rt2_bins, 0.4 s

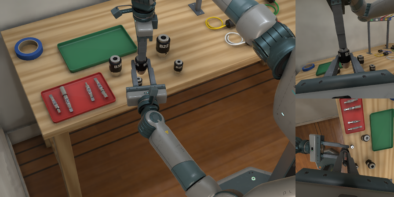R 414 -476 246, 0 -1 -100, -34 -94 1, 16. L 413 -482 192, -32 -95 1, -95 32 0, 42. Camera 870 407 1242, -30 -55 -78, -89 45 3

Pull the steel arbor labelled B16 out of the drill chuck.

0 128 128 135 128 128 128 255 128 128 128 128 128 128 190
